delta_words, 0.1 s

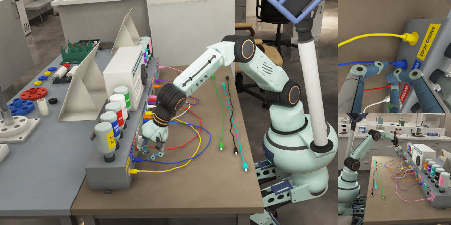R -153 698 1007, -47 88 4, -82 -46 35, 22, tips 0 -23 146, -10 -6 127, -18 10 147. Base. Camera 767, -4 47 88, 100 9 0

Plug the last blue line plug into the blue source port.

R right 0 tipaway 7 ccw 15 tipright 1 close 1t500500500i500500501m500501500 B500500500
